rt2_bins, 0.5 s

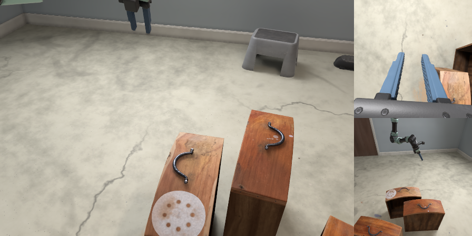R 252 236 689, -8 47 -88, 99 -2 -11, 31. Camera 536 -578 995, -17 79 -59, 98 22 1

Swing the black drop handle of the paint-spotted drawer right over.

0 219 113 120 148 114 75 198
